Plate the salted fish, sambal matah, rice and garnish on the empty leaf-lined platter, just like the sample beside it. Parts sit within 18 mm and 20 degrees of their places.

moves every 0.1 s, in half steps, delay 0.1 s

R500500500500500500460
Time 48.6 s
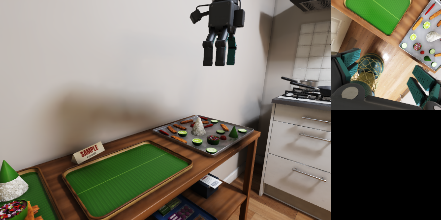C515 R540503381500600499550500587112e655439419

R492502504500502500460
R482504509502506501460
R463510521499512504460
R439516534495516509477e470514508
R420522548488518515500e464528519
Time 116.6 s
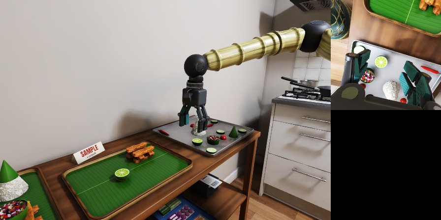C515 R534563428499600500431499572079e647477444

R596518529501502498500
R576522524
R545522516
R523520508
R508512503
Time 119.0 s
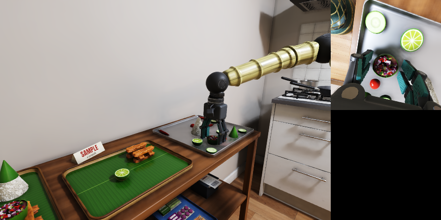C515 R555580435500600500431500573069e669487451

hold
R500498500499500502481
hold
R501500498500500500500
hold
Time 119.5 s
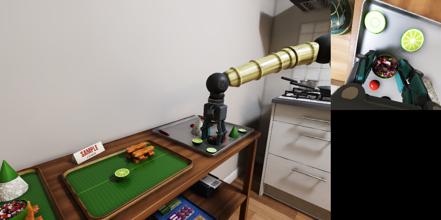C515 R555580435499600500431500573052e669488451

R499498497
R501492498
R500482500
R500466500
R501456498
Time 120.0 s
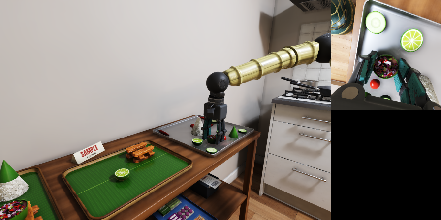C515 R555578435500600500431500573051e670487451

R501460498e508492496
R499472497e504498499
R500486500
hold
hold
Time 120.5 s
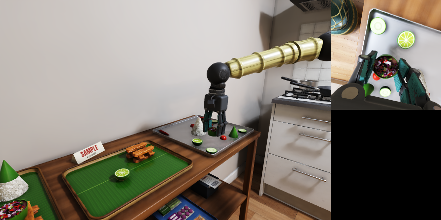C515 R555570435500600500431500573051e671485450

R499500497
R499498497
R497484497
R489466494
R462450482
R431442472
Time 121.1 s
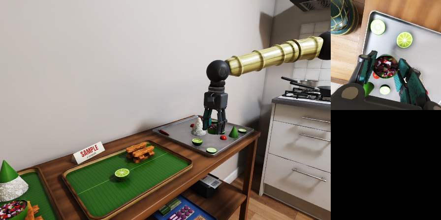C515 R554567434500600500431500573051e671483449

R406452461e405460475
R391466454e389468472
R386482452e381474469
R383488453e381480465
R383496453e382488461
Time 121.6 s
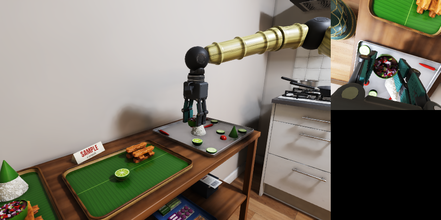C515 R529556425500600500431500573051e646474442

R383502453e384496457
R383506453e387502454
R387510454e391510454
R396516458e401516455
R409524464e413522459
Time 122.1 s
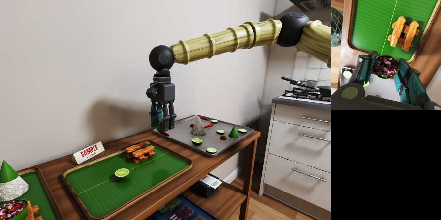C515 R498557412501600500431501573051e614473431

R430534471e430526469
R446542479
R470544489
R489542496
R499530502
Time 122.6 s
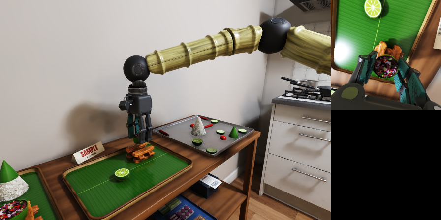C515 R480566405501600500431500573051e596479423

R502518501
R500508500
hold
hold
R502500501
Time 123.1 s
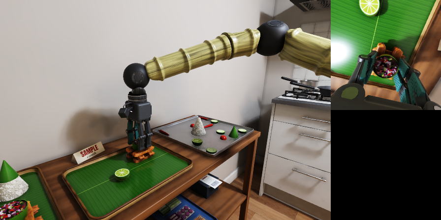C515 R480571405500600500431500573051e595481423

hold
hold
hold
R502498501
hold
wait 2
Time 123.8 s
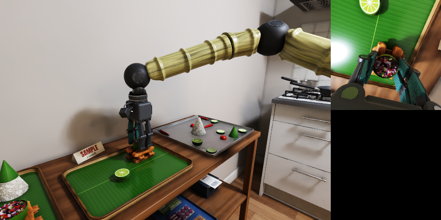C515 R480571405500600500431500573051e596481423

R500500500500500500514
hold
hold
hold
R501498498
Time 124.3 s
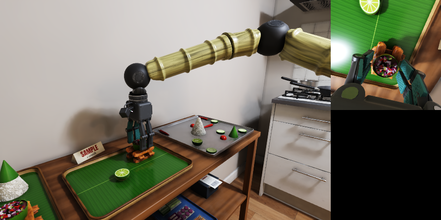C515 R480571406500600500431500573065e596481423

R501484498
R504468501e508490501
R521448518e528482512
R544440539500500500531e551476524
R568450560e573478538
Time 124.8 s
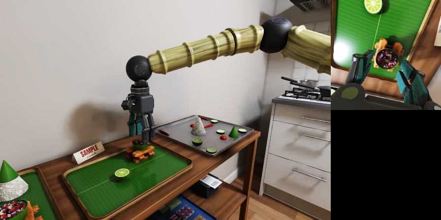C515 R483563408500600500431500573065e598478424

R583470573e588486545
R588486581e593496549
R592492583e594502547
R593496581e593504543
R593496581e594508539
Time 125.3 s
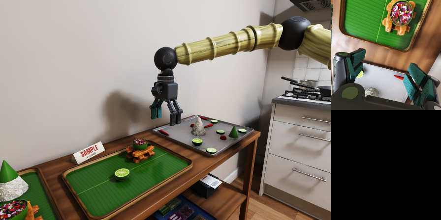C515 R506557428499600500431499573096e622475436

R592500583e591512536
R590502582e590518533
R591506580e589522531
R588510577e586524526
R576514569e571524521
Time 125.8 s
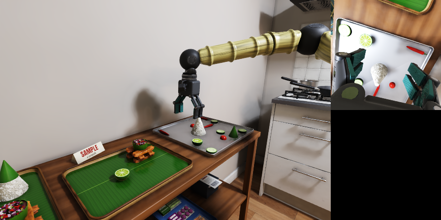C515 R531558451499600500431499573096e648479446

R561518555e556522515
R539518535e535516510
R519516517
R507510505
hold
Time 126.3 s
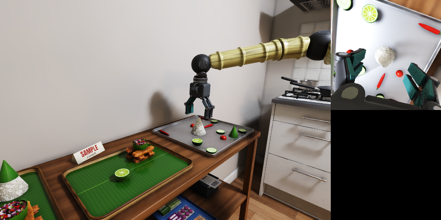C515 R543562461499600500431500573096e661484449

hold
hold
R498500499
hold
R496500499
hold
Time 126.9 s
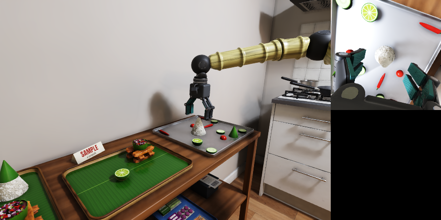C515 R543563462500600500431500573096e661485449

hold
hold
R504510499500500500486
R506524500
R506546502
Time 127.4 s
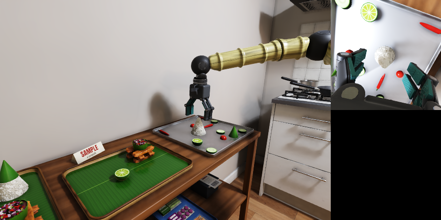C515 R543564462500600500431500573086e661485449

R502562501
R499564497e492528510
R499556497
R500544500
R500534500
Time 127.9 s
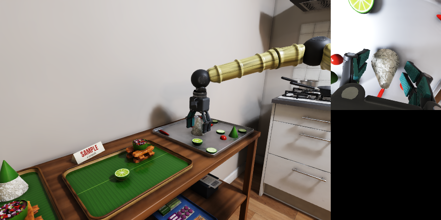C515 R543579462500600500431500573082e660490451

R501522498
R501512498
R500504500
hold
R501504498
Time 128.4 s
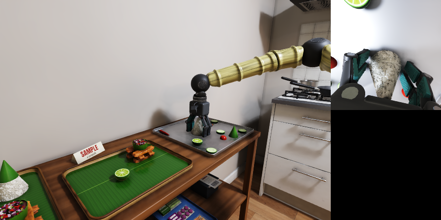C515 R543583462500600500431500573083e659491452

hold
hold
R500498500
R500494500
hold
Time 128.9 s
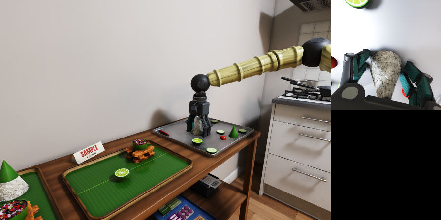C515 R543583462500600500431500573082e659491452

R499494497
R499496497500500500488
hold
hold
hold
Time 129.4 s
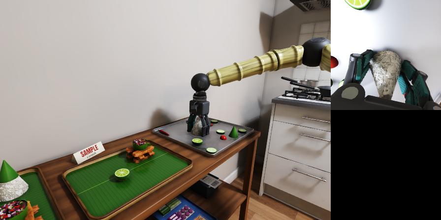C515 R543582462500600500431500573070e659491452

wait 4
R503498499
hold
hold
hold
R499498497500500500505
hold
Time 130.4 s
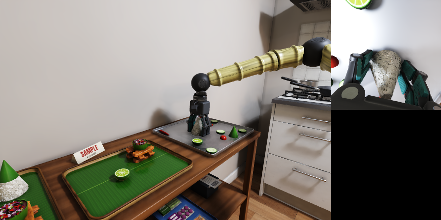C515 R544582462500600500431500573070e659491452

hold
R500500500
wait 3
R501498498500500500494
hold
hold
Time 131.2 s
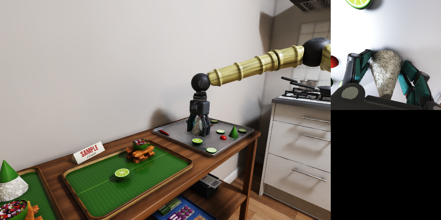C515 R544582462500600500431500573071e659491452

hold
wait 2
R499492497
R501482498
R501468498
R501458498
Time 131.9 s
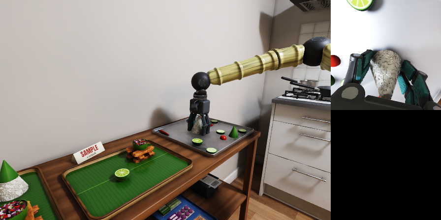C515 R544580462500600500431500573070e660490451

R498464499e505492498
R498476499e503498499
R500488500e502500501
R501494498
hold
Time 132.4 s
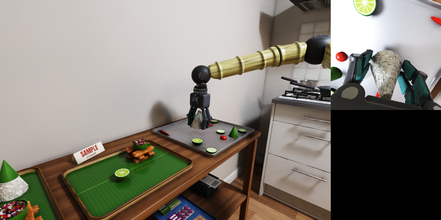C515 R544574462500600500431500573070e661489451

hold
hold
R499490497
R496480494
R486466487
R473456474
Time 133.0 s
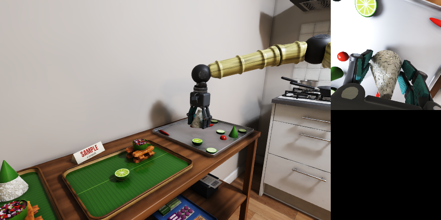C515 R543572461500600500431500573070e661488451

R455456459
R443462446e445474483
R433470438e435476480
R429478435e429478478
R426482432e426480476
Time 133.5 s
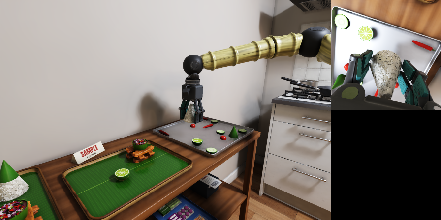C515 R531562450500600500431500573070e649481447

R426486432e426482474
R426488432e425486472
R428492433e426488470
R427494435e425490467
R426494432e423494465
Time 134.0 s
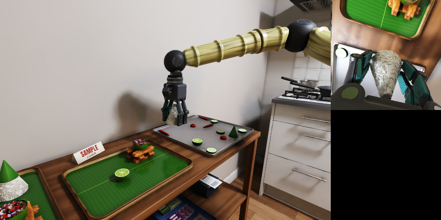C515 R511559433500600500431500573070e629476439

R426498432e424498463
R426498432e425498461
R426498434e425500459
R427500435e426504457
R428504433e427506453
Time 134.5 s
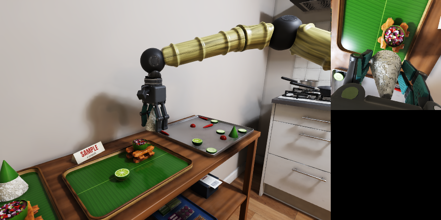C515 R491559415500600500431501573070e608475429

R426506432e426510451
R426508434e427514449
R427512435502500501500e427516447
R427518435e429520443
R429522435e431526444
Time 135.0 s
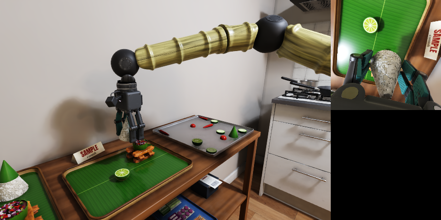C515 R471561397501600500431501573070e588479415

R434528439e437532449
R440534447
R451542458
R463546466
R478546479
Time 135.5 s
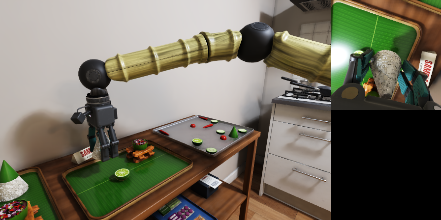C515 R454569382501600500431501573070e571487401

R489546490
R494538498
R498530499
R501520498e500514506
R501512498
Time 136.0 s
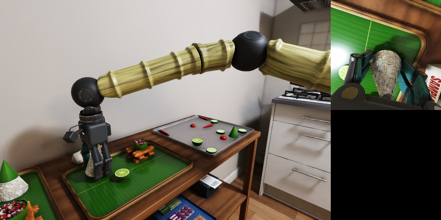C515 R451581379500600500431500573070e566493398

hold
hold
hold
hold
R502500501
R502498501
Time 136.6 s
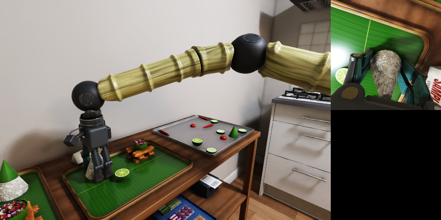C515 R451582379500600500431500573070e566494399

hold
hold
hold
R500498500500500500513
hold
hold
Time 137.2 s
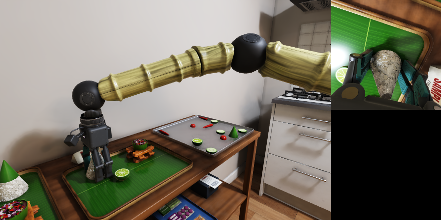C515 R451582379500600500431500573078e566494399

hold
R500492500
R500478500
R506454502
R515428505
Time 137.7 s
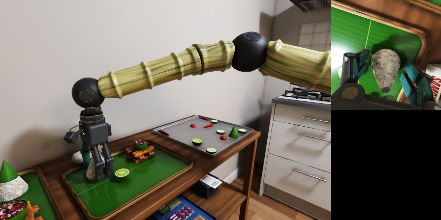C515 R451579379500600500431500573083e566493399

R540420520e543452530
R567432540500502500500e568448555
R589454554500504500484e584450569
R600468560498504499500e593456573
R604480560499504497500e596466571
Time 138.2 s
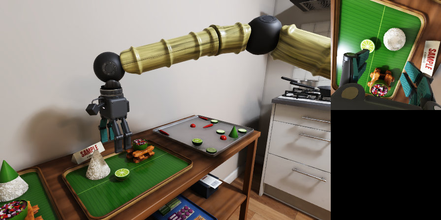C515 R466562388499600501432499574083e580480408

R604488561499506497500e595472567
R605494562499506497500e597476563
R605498562501506498500e598484559
R605500562501506498500
R605502562499506497500
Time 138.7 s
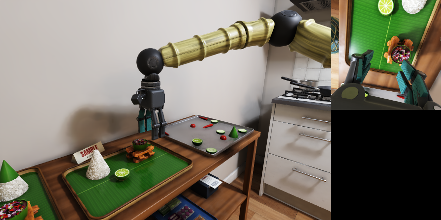C515 R494560404499600500436499577067e606473426

R604506561499506497500e601500550
R604508561501506498500e602508548
R604512561501506498500e604510542
R602514559499506497500e603512538
R594520554499506497500e592518534
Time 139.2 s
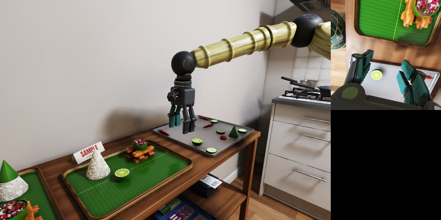C515 R522561421499600500441499580067e634472439

R577526546501504498500e575522528
R553532531501504498500
R528528516
R511518506
hold
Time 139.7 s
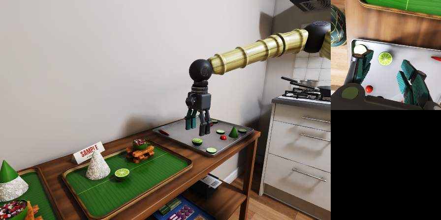C515 R537568429500600500443500582067e652477445

hold
hold
R501512498500500500490
R501524498
R500534500
R500538500
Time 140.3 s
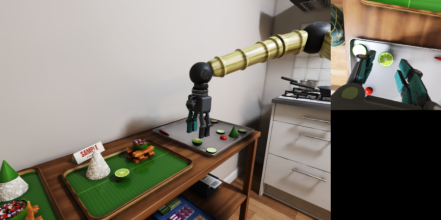C515 R537571429500600500443500582057e651478446

R501536498
R501528498e494514504
R501518498e499510504
R500510500e499508504
hold
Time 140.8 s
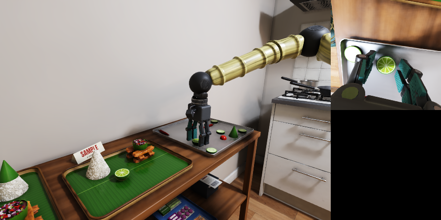C515 R537579429500600500443500582057e650481447

hold
hold
R501500498500500500481
hold
hold
hold
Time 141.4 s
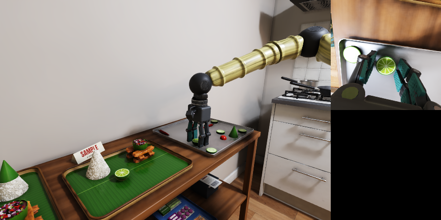C515 R537580429500600500443500582041e649481447

R498494499
R498486499
R501474498
R501460498
R501456498
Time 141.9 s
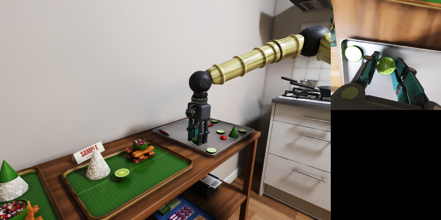C515 R537577429500600500443500582040e650480447

R498464499
R501480498
hold
R500498500
hold
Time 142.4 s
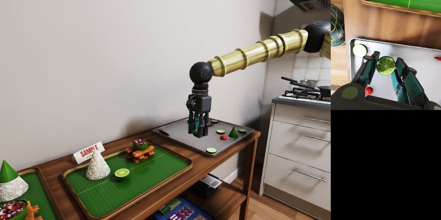C515 R537570429500600500443500582040e652477445

hold
hold
hold
R499500497
hold
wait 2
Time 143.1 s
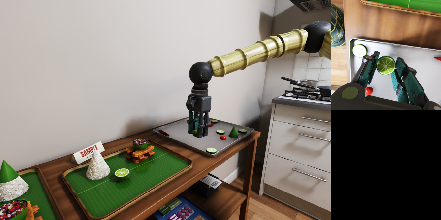C515 R537570429500600500443500582040e651477445

R493492491e494502500
R479482480e481496493
R455480459e453484484
R434480441e427476472
R417486427500502500500e408476466
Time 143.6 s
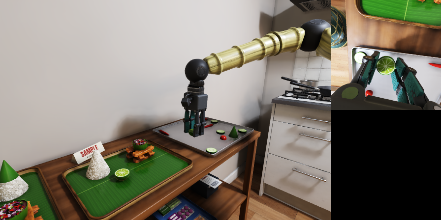C515 R530567423500600500443500582040e647476444

R411490420e402482459
R410492418e399486456
R410496418e400490453
R408496417e403494451
R409500420e404500447
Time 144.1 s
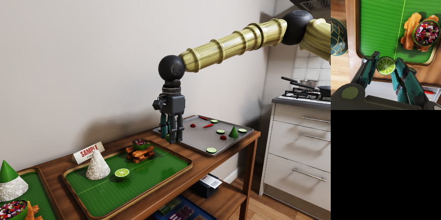C515 R506565402501600500444500583040e620471433

R409500420e405504444
R409500420e407508440
R410502418e408510436
R409506420502502501500e410518435
R411508422e413524434
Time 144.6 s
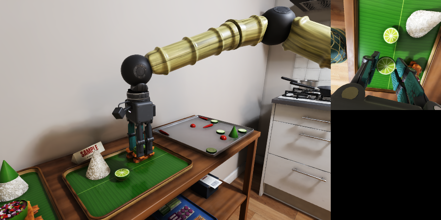C515 R482565381501600500444501583040e594472417

R414514424
R422518431
R432522440
R444530453e450534455
R459538467e462536470
